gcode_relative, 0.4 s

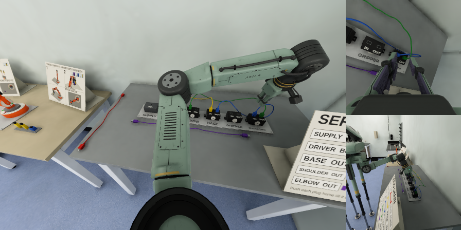R 724 -355 174, 45 -22 -87, 33 -86 38, 30. Base. Camera 237 10 502, 71 9 -70, 12 -99 0

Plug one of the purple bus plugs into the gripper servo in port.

G91 G1 X-4.1 Y26.1 Z5.4 A-7.1 B3.8 C4.0 S30.0
